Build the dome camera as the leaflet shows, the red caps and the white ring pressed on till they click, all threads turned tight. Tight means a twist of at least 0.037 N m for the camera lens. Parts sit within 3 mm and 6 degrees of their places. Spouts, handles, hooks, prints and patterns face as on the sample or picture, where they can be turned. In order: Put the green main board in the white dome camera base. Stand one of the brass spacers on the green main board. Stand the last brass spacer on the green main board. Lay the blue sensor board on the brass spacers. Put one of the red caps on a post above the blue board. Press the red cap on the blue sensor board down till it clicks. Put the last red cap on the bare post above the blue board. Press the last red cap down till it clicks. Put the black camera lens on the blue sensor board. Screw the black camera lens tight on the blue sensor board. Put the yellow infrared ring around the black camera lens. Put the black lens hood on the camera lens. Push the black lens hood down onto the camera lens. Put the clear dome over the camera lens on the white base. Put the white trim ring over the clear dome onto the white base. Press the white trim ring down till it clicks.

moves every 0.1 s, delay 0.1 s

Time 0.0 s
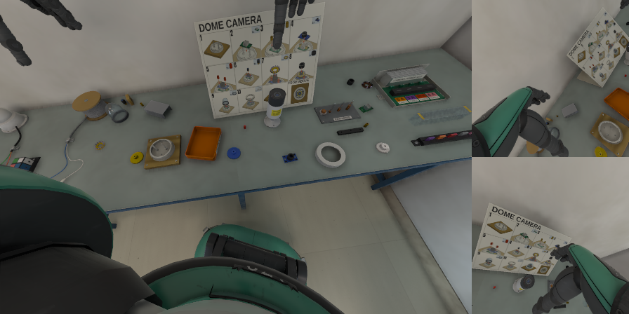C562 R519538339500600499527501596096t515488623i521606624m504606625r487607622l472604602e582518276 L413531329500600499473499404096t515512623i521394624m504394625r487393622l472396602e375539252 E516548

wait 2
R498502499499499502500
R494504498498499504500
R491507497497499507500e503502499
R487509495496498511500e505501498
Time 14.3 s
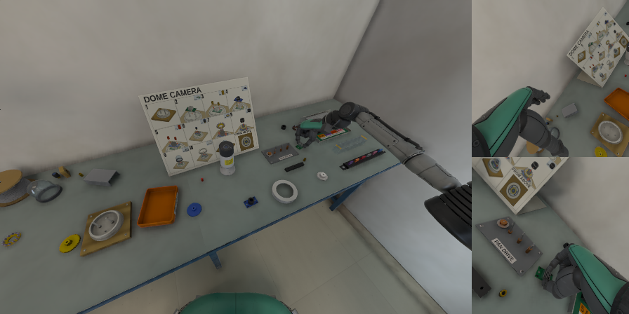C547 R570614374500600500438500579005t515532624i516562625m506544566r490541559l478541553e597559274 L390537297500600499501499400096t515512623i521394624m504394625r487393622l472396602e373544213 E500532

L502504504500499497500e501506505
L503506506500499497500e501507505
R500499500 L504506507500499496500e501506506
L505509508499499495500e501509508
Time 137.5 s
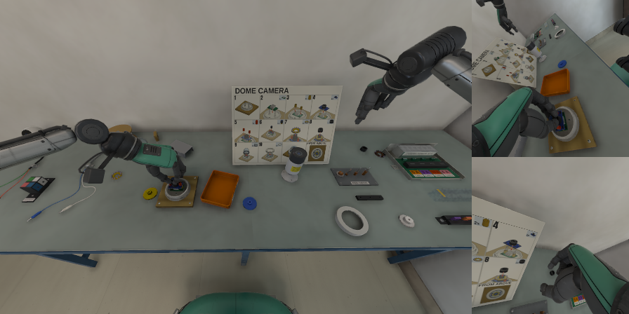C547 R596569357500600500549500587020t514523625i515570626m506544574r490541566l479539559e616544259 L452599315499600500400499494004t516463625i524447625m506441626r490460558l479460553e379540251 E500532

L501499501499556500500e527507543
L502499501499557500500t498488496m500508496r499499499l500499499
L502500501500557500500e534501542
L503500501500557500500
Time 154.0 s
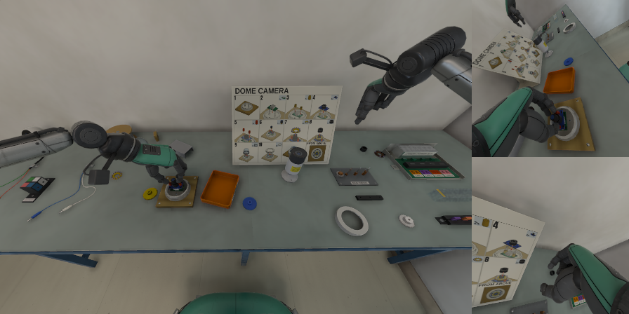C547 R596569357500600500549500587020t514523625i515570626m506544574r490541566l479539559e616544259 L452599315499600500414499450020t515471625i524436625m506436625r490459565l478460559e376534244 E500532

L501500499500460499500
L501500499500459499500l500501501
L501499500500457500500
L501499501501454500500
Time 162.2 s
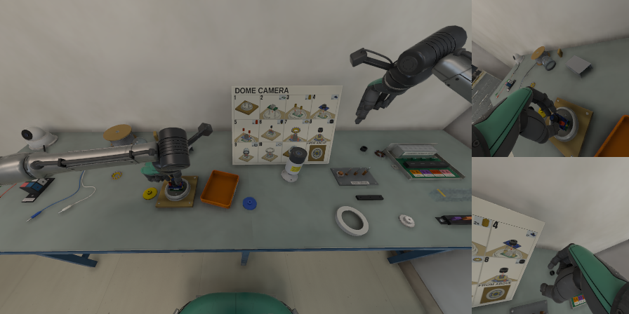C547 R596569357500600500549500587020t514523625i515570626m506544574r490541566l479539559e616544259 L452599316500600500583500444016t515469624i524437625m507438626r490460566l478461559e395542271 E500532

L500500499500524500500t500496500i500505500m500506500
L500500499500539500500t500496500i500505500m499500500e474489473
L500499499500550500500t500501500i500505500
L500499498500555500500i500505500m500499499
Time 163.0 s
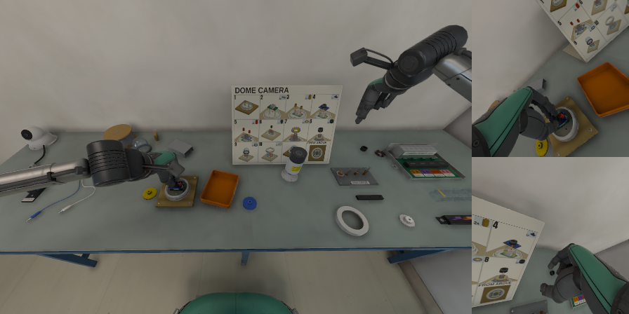C547 R596569357500600500549500587020t514523625i515570626m506544574r490541566l479539559e616544259 L453599315499600499474499403007t516465624i523445625m506441626r490460565l479461559e376535244 E500532

L499499501500542499500t500489497r500500497
L499499501500541499500i499505499r500500497l501499497
L499499501500541499500m499508497
L499499501500541500500r500500497
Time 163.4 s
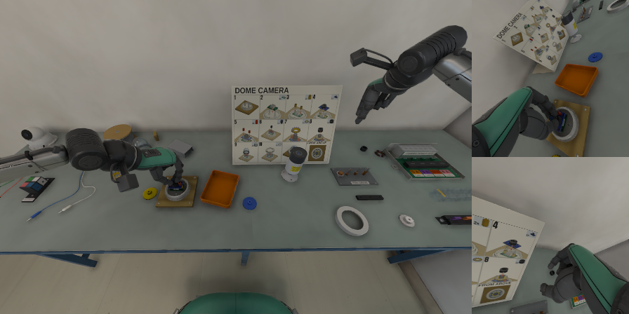C547 R596569357500600500549500587020t514523625i515570626m506544574r490541566l479539559e616544259 L452599315499600500422499438006t516464624i524445625m507441626r490460562l479460555e376534243 E500532

L500499501500543500500r500500497l500500498
L500499501499548500500
L500500501499554500500
L501500501499557499500t499490496i499504498r500499498l500499498e526504543
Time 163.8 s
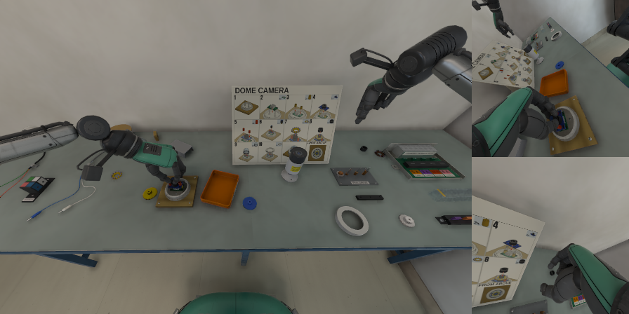C547 R596569357500600500549500587020t514523625i515570626m506544574r490541566l479539559e616544259 L452599316499600500400499500005t516464624i524445625m506442626r490460559l479460553e381536255 E500532

L501499501499557500500
L501499501500557500500
L501500501500557500500i499503499r499499499l500499499e535501537
L501499501500557501500
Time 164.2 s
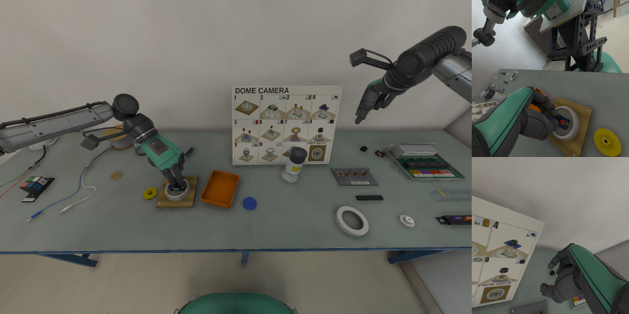C547 R596569357500600500549500587020t514523625i515570626m506544574r490541566l479539559e616544259 L451599316501600501434500575005t516464624i524446624m506443626r490459557l479459551e394538271 E500532

L500499501500555502500
L500500501499545502500t498489497r500498499e526496520
L500499501499533501500
L500499500500518501500
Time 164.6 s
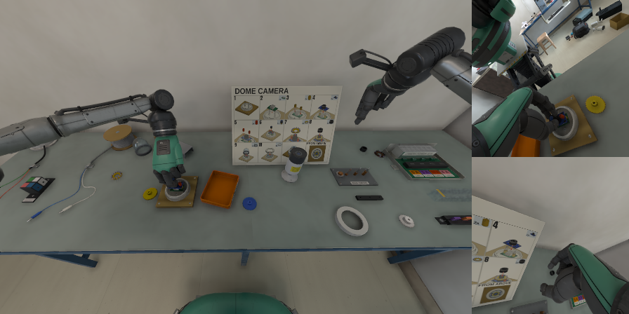C547 R596569357500600500549500587020t514523625i515570626m506544574r490541566l479539559e616544259 L451599317501600500499500600005t516464624i524445625m506442626r490458556l478458551e404536280 E500532

hold
L500500500500501501500
hold
hold
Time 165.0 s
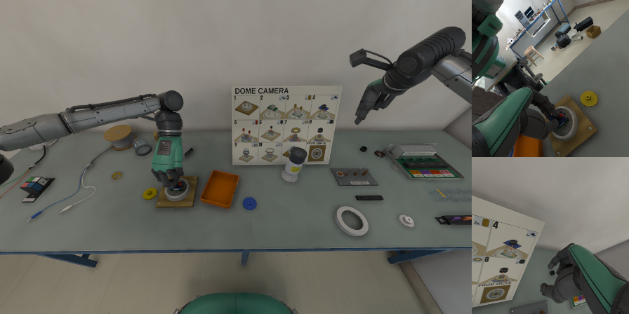C547 R596569357500600500549500587020t514523625i515570626m506544574r490541566l479539559e616544259 L451599317500600500510500600005t516464624i524445625m506442626r490457556l478458551e405536280 E500532

L499499500t498493498i500502500m500505498
L499499500501498501500t499498500i500501500m500502500
L499499500501495501500t500501500i500499500m500499500
L500499499500491500500t500501500i500498500m500499500
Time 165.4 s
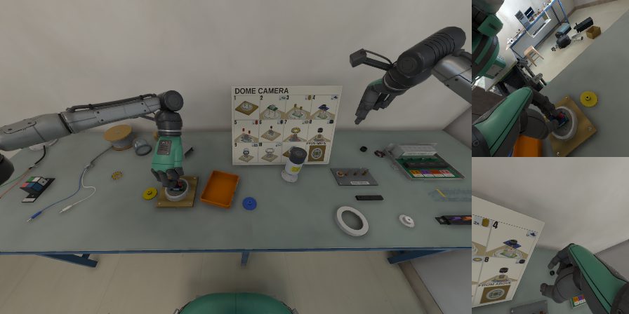C547 R596569357500600500549500587020t514523625i515570626m506544574r490541566l479539559e616544259 L451599317499600500508500600007t515465625i524445625m506441626r490457556l478458551e404536280 E500532

L500500499500482500500t500502499i500497499m500498499
L500500499500471500500t500502500i500497500m500498500
L501499499500459499500t500505499i500494500m500495499r500501502l500501501e479501484
L501499499500450499500t500504500i500494501r500502504l500501503
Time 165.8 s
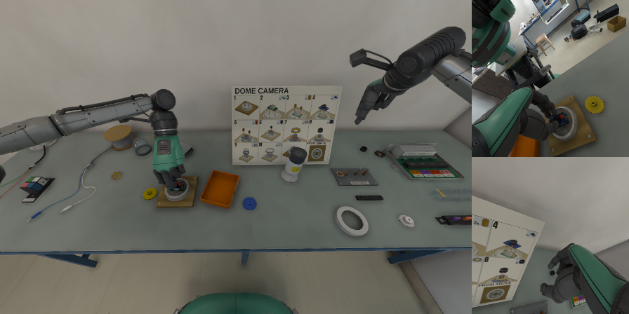C547 R596569357500600500549500587020t514523625i515570626m506544574r490541566l479539559e616544259 L451599317499600500474500597012t515467624i524442625m506439626r490457556l478458551e399537276 E500532

L500499499500446499500m500497500r500501503l501502506e468499470
L500499498500445499500r500501506
L500499498501445499500i500499500m501500500r500501505l500501502
L500500498501445499500r500500504l500500502e470495459
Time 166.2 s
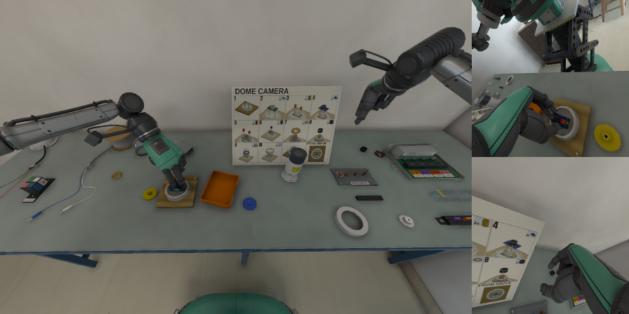C547 R596569357500600500549500587020t514523625i515570626m506544574r490541566l479539559e616544259 L451599316499600500413499549020t515471624i524437625m506435626r490459561l479461556e385537262 E500532

L500499499500445499500r500500502l500500502
L501499499500447499500r500500502l501501502
L501499499501452499500l500500502
L501499498501456500500r500500502l500500502
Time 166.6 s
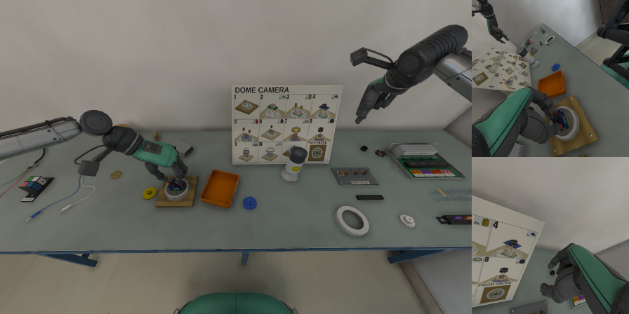C547 R596569357500600500549500587020t514523625i515570626m506544574r490541566l479539559e616544259 L452599315499600499404499472020t515471624i524436625m507435625r490460565l479461558e377535246 E500532

L501499499501459500500r500500501
L501500499501460499500
L501500499500460499500
L501500500500457500500
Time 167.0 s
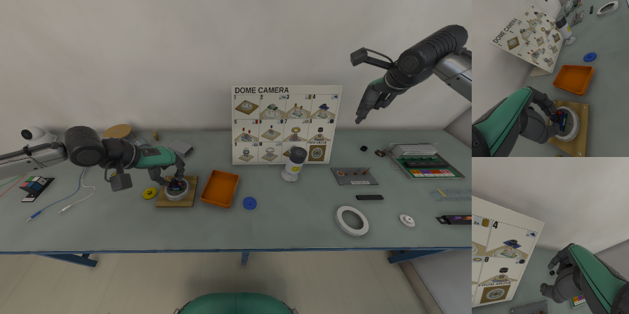C547 R596569357500600500549500587020t514523625i515570626m506544574r490541566l479539559e616544259 L452599315499600499437499422020t515471624i524436625m507435625r490460566l478461560e375535241 E500532

L501499501501454500500
L501499502501451499500
L501499502501448499500e519505539
L501500501500446500500
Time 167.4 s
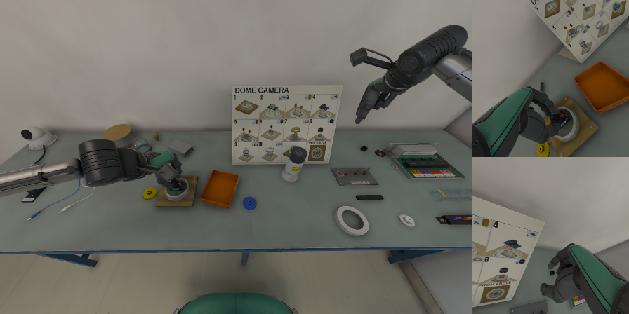C547 R596569357500600500549500587020t514523625i515570626m506544574r490541566l479539559e616544259 L452598315501600500502500400020t515471624i524436625m507435625r490460566l478461560e379537252 E500532

L500500501500445501500
L500501500499448501500e534510544
L500500500499457500500
L500499500499470501500
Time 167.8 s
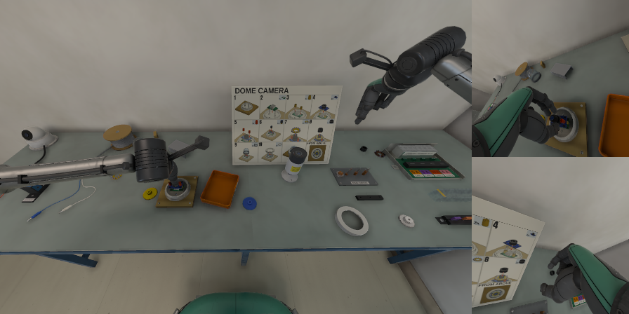C547 R596569357500600500549500587020t514523625i515570626m506544574r490541566l479539559e616544259 L452599316500600501571500429020t515471624i524436625m507435625r490460566l478461560e392541269 E500532

L500500499499485501500
hold
hold
Lt500499500i500502500m500502500
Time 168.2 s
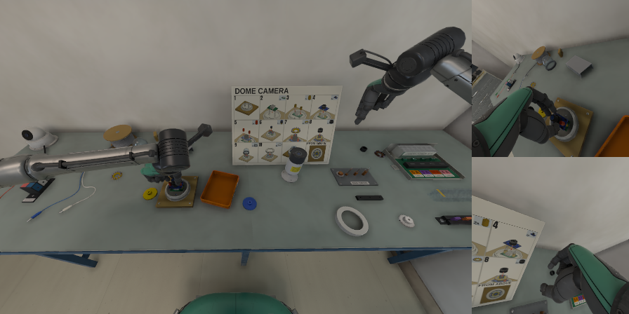C547 R596569357500600500549500587020t514523625i515570626m506544574r490541566l479539559e616544259 L452599316499600500583501445020t515471624i524436625m507435625r490460566l478461560e395543271 E500532

L501499501499501500500t500495500i500505500m500505500
hold
L500500500i500505500m500505500
Lt500496500i500505500m500505500
Lt500496500i500505500m499500500
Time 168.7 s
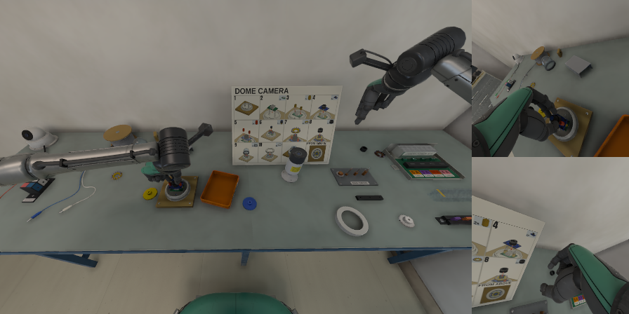C547 R596569357500600500549500587020t514523625i515570626m506544574r490541566l479539559e616544259 L452599316499600499583500444010t515466624i524442626m507440625r490460566l478461560e395543271 E500532

Lt500501500i500506500m500499500
Lt500499500i500503500m500502500
Lt500495499i499502499m500505499r500500499l501500499
Lt500490497i499503498m500506498r500500497l501500497
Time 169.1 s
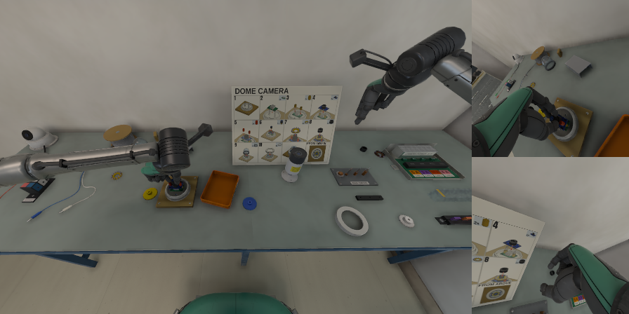C547 R596569357500600500549500587020t514523625i515570626m506544574r490541566l479539559e616544259 L452599316499600499583500444008t515466625i524446626m507441626r490460566l478461560e395543271 E500532

L500500500500501500500i499503498
L500500500501507499500t501490497i499505498m500506497r500500497
L500499499501516499500t500491498r500500497l501500497
L500499499501526500500
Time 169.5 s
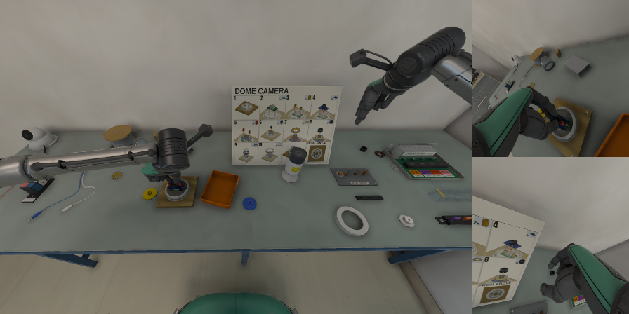C547 R596569357500600500549500587020t514523625i515570626m506544574r490541566l479539559e616544259 L452599316500600500578500438006t516465624i524446625m507442626r490460563l479461557e392542269 E500532

L500499499500533500500t500491497i499504499m499506498r500500497e478490477
L500499499500537500500t500490497r500500497l500500498
L500499499501538500500m499507498l500500498
L499499499501537500500t500489496i499505498m500507497r500499497l500499498
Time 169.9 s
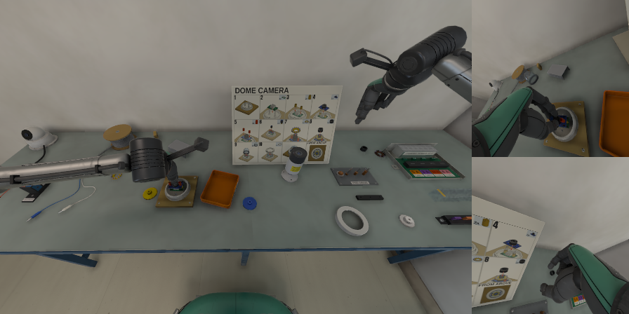C547 R596569357500600500549500587020t514523625i515570626m506544574r490541566l479539559e616544259 L453599316500600500539500408006t516464624i524446625m506442626r490460559l479461554e383538257 E500532

L499500499501537500500t500488496m500508497
L499500499500537500500l500499499
L499499499500538500500r499499499l500499499
L499499500500538500500m499508496e492492480
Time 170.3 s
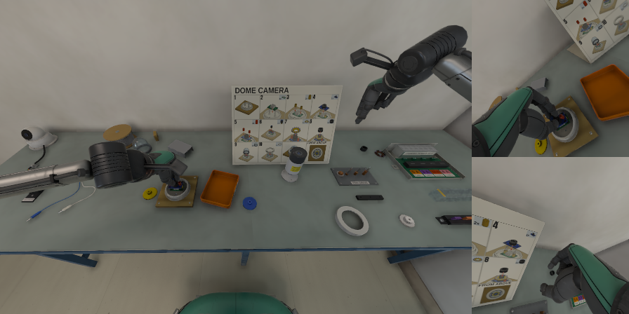C547 R596569357500600500549500587020t514523625i515570626m506544574r490541566l479539559e616544259 L453599315500600500485500401005t516464624i524447625m507442626r490459557l479460552e376536245 E500532

L499499500500537500500
L499499500500537499500r500499499l500499499
L499499500500537499500
L499499501501537500500
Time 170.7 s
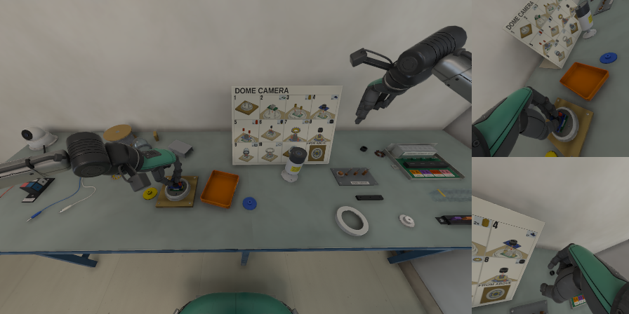C547 R596569357500600500549500587020t514523625i515570626m506544574r490541566l479539559e616544259 L452599315500600500434500425005t516464624i524447625m506442626r490458556l478459551e375535241 E500532

L499499501501538500500
L499500501500538500500
L500500500500538500500
L500499500500538500500e512501526
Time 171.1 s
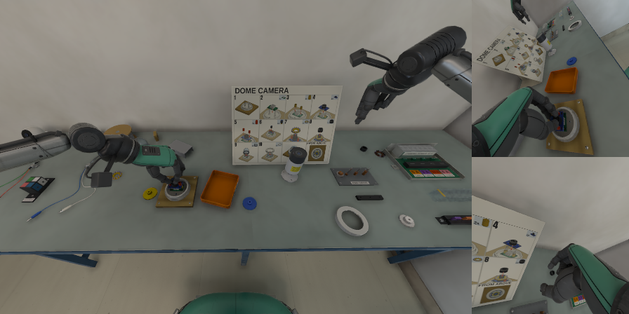C547 R596569357500600500549500587020t514523625i515570626m506544574r490541566l479539559e616544259 L452599315500600500404500470005t516464624i524447625m506442626r490458556l478458551e378536248 E500532

L500499500500538500500
L500499501500538501500
L500500501500538501500
L500500500500538501500
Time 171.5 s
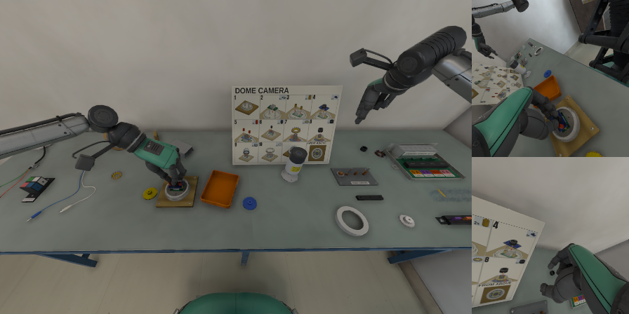C547 R596569357500600500549500587020t514523625i515570626m506544574r490541566l479539559e616544259 L452599316501600500403500526005t516464624i524447625m506442626r490458556l478458551e384537259 E500532

L501500500500538501500e522501529
L501500501500538501500t498488496i499503499r500499500
L500500501500538501500
L500500501500538501500e524499523
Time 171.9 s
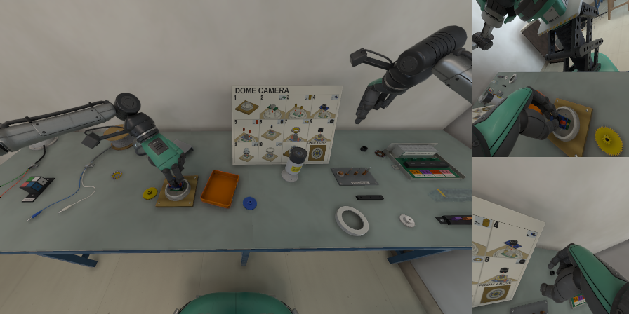C547 R596569357500600500549500587020t514523625i515570626m506544574r490541566l479539559e616544259 L451599316501600500432501573005t516464624i524447625m506443626r490457556l478458551e393538270 E500532

L500500501501538501500
L500500501501539502500
L500500500500537502500
L500500500500531502500e516496512
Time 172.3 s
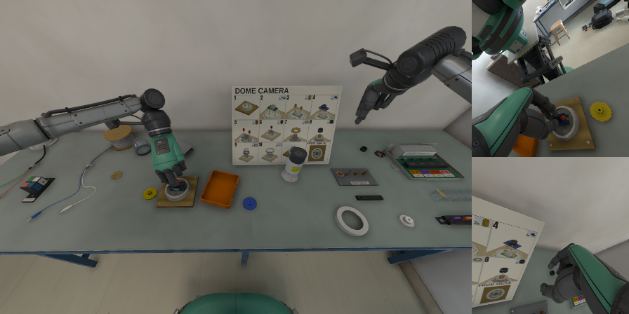C547 R596569357500600500549500587020t514523625i515570626m506544574r490541566l479539559e616544259 L451599317501600500481500598005t516464624i524446625m506443626r490457556l478458551e402538278 E500532

L499500500501524501500
L499500500501513501500
hold
L499500500500501501500
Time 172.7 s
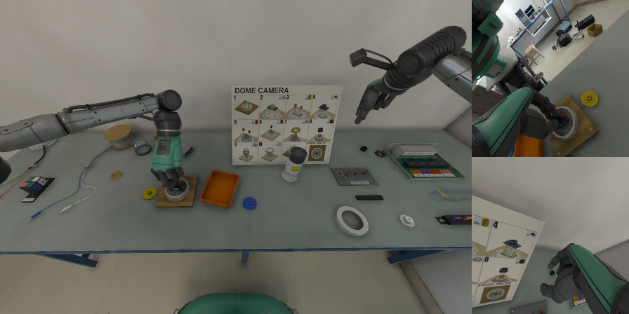C547 R596569357500600500549500587020t514523625i515570626m506544574r490541566l479539559e616544259 L451599317501600500509500600005t516464624i524446625m506442626r490457556l478458551e404537280 E500532

Lt497488496
L500500500
Lt498491497i499503499m500506497
L500500500500499501500t500497499i500501500m500502499
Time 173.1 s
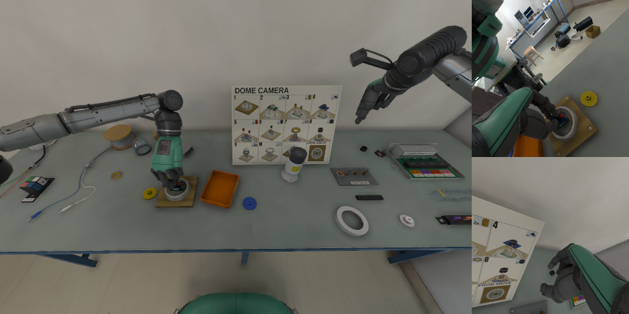C547 R596569357500600500549500587020t514523625i515570626m506544574r490541566l479539559e616544259 L451599317501600500510500600005t515464624i524446625m506442626r490457556l478458551e405537280 E500532

L499500501500498501500t500501500i500499500m500499500
L499500500500496501500t500501500i500499500m500499500
L500500500500492500500t500502500i500498500m500498500
L500500500500483500500t500502500i500497500m500498500
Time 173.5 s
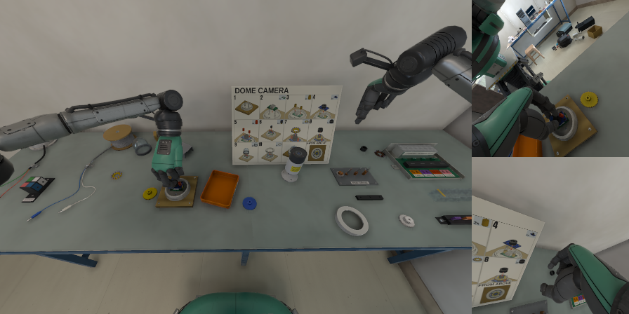C547 R596569357500600500549500587020t514523625i515570626m506544574r490541566l479539559e616544259 L451599317499600500505500600008t516466624i524445625m506440626r490457556l478458551e404537280 E500532

L500500500500473500500t500506500i500492500m500495500r500501501l500501501
L501499499500461500500t500504500i500489500m500494500r500500503e480500485
L501499498500453499500i500493500m500497500r500501504l501502505
L500499498500449499500r500503505l501501504
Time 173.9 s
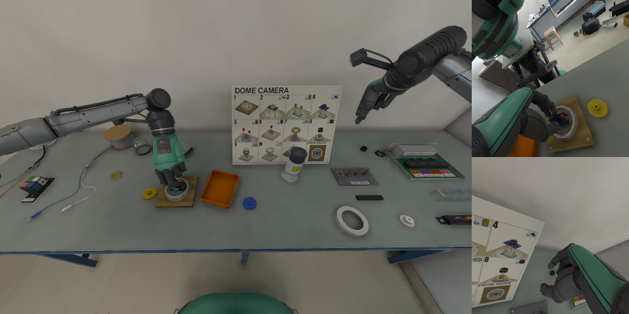C547 R596569357500600500549500587020t514523625i515570626m506544574r490541566l479539559e616544259 L451599316499600500460500591020t516470624i524436625m506435626r490457558l478459552e396538274 E500532

L500499499501448499500m501501500r500502506l501502504e468498467
L500499499501448499500t499500500i499501500r500500504l500501505
L500499498500448499500r500499503
L500499498500448499500r500500502
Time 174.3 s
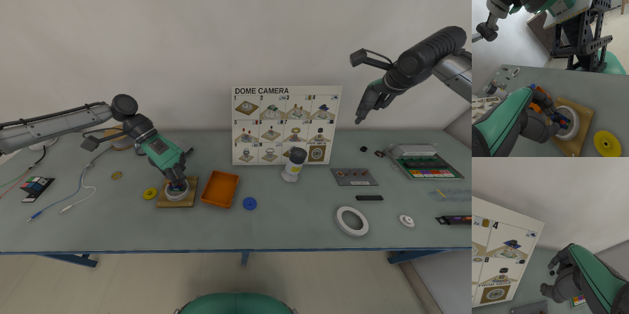C547 R596569357500600500549500587020t514523625i515570626m506544574r490541566l479539559e616544259 L452599316499600500407499537020t515470624i524436625m507435626r490459564l479461558e384537259 E500532

L500499499501449499500e478492462
L501499499501451499500r500501501
L501499499501454499500
L501499499501460499500
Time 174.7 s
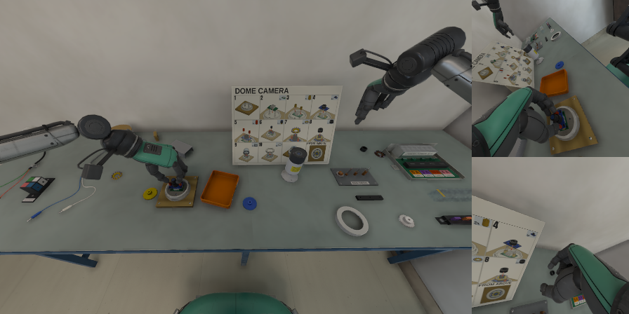C547 R596569357500600500549500587020t514523625i515570626m506544574r490541566l479539559e616544259 L452599316499600499407499464020t515470624i523436625m507435626r490460566l478461559e376535245 E500532

L501499499501467499500
L501499499500479500500
L501499500500491500500
hold
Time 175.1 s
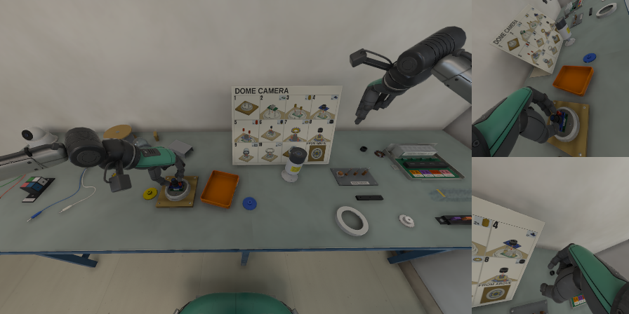C547 R596569357500600500549500587020t514523625i515570626m506544574r490541566l479539559e616544259 L452599315499600500428500430020t515470624i523436625m507435626r490460566l478461559e375535242 E500532

hold
L499500499t500499500i500501500m500502500
L499500499500501500500t500495500i500505500m500506500
hold
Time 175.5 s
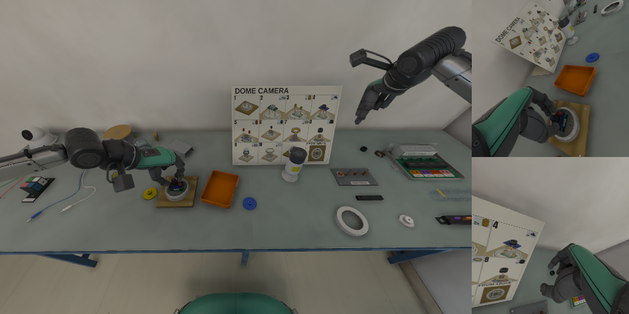C547 R596569357500600500549500587020t514523625i515570626m506544574r490541566l479539559e616544259 L452599315500600500428500430017t515469624i523437625m507437626r490460566l478461559e375535241 E500532

Lt500495500i500505500m500506500
Lt500495500i500505500m500506500
Lt501500500i500505500m500504500
Lt500498499i500501499
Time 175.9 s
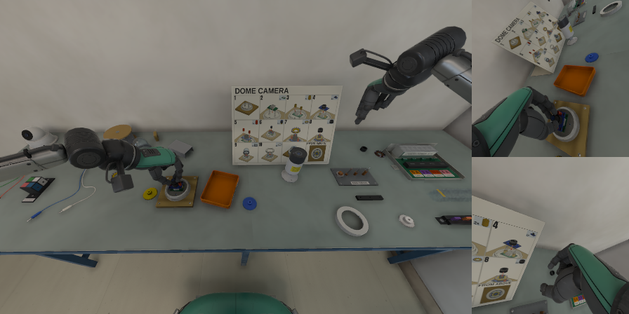C547 R596569357500600500549500587020t514523625i515570626m506544574r490541566l479539559e616544259 L452599315500600500428500430009t515466625i524443626m507443627r490460566l478461559e375535241 E500532

Lt501493498i499502499m499503498r500500499l501500499
Lt501487496i499503498m499505497r500500497l501500497
Lt501486496i499505499
Lt501488496i499505498m500506497r500500497
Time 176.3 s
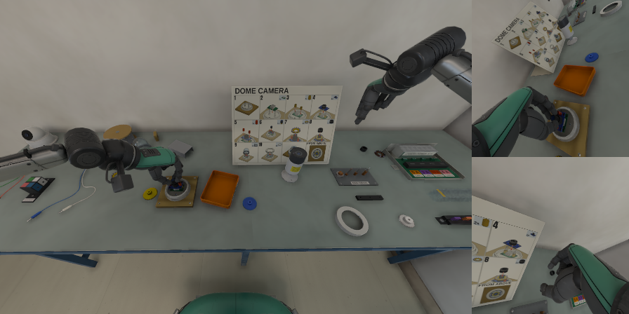C547 R596569357500600500549500587020t514523625i515570626m506544574r490541566l479539559e616544259 L452599315500600500428500430007t515465624i524443625m506443626r490460564l479461557e375535241 E500532

L500499499500504500500t501490497r500500497l501500497
L501499499500511500500t500492498m500505498
L501500500499521500500i499504499r500500497
L500500500499530500500r500500497l500499498
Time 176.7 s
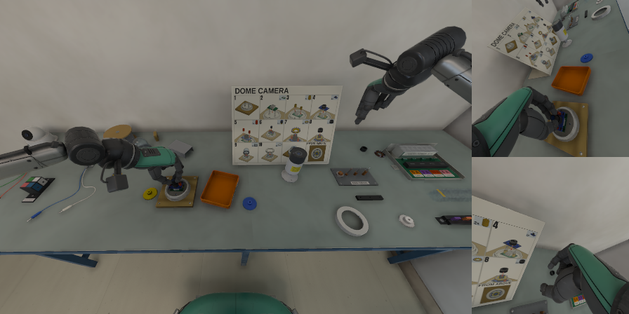C547 R596569357500600500549500587020t514523625i515570626m506544574r490541566l479539559e616544259 L452599315499600500418499443007t515465625i523443625m506444626r491460560l480461554e376535243 E500532

L500499500500535500500t500491497i500504499
L500500500501536500500e509500521
L500500500500536499500t499490497i499505498r499499498l500499499
L500500500500536500500l500499499
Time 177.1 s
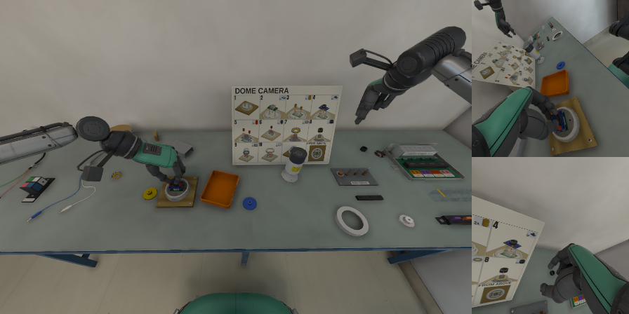C547 R596569357500600500549500587020t514523625i515570626m506544574r490541566l479539559e616544259 L452599315500600500400500492006t517465624i524442626m506444626r491460558l479460553e379535251 E500532

L500500500500537500500l500499499
L500500500500537500500r500499499l500499499
L500500500500536500500t496490497i499507498e519501528
L500500500500536501500t494490497r500498499l500499499
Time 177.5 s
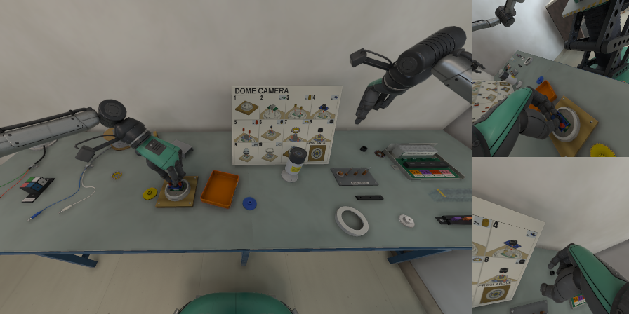C547 R596569357500600500549500587020t514523625i515570626m506544574r490541566l479539559e616544259 L452599316501600500411501545005t520464624i523441626m506446625r490459557l478459551e386537262 E500532

L500500500500530501500t492489496i499509497
L500500500500520500500t491490496m500501499
L499500500500514500500
L500499499500500500500
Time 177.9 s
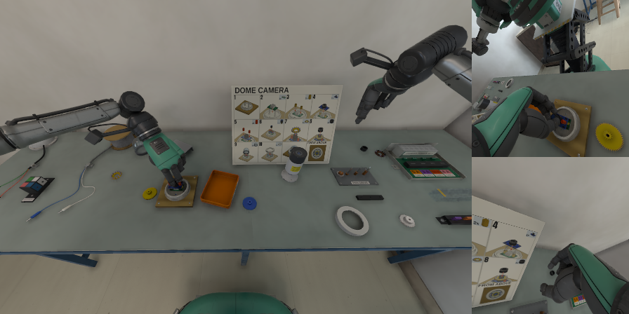C547 R596569357500600500549500587020t514523625i515570626m506544574r490541566l479539559e616544259 L452599316501600499431501572003t521462624i524441626m506447624r490457556l478458551e392538269 E500532

L500499499
hold
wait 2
R501500500 Lt493492497
R507506502 Lt496496499i499504499
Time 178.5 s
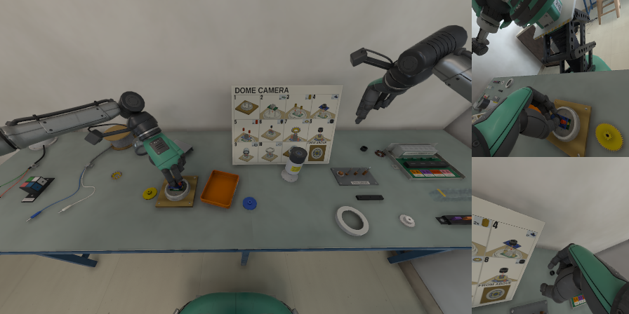C547 R596569357500600500549500587020t514523625i515570626m506544574r490541566l479539559e616544259 L452599316501600499427501569003t520462624i524441626m506447624r490457556l478458551e391538268 E500532

R515513504 L500498500t500501500i500499500
R526523506 Lm500499500
R533529509 L500497499t499502500i500499500m500498500
R537533510 L500490499t499502500i500498500m500497500
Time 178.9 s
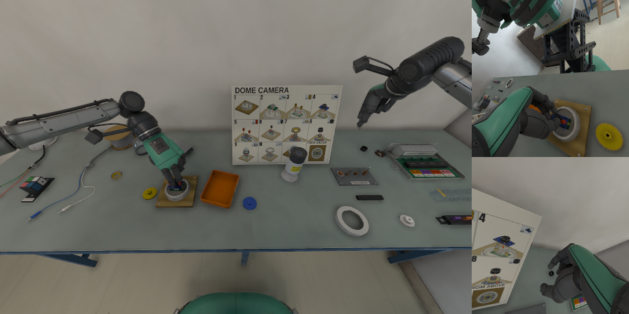C547 R604576359500600499549500587020t514523625i515570626m506544574r490541566l479539559e617546257 L452598316501600499427501569006t521464624i525439626m506446625r490457556l478458551e391538268 E500532

R538533511501501500500 L500483500500498500500t499503500i500497500m500496500
R539534511 L499484501500493500500t497509500i500492499m500488500r500502503l500501501
R539535511 L498488503500487500500t496514500i499488499m500483500r500502506l501502505
R537533511 L496492506500483500500t496513500m500485500r500502506l500502504
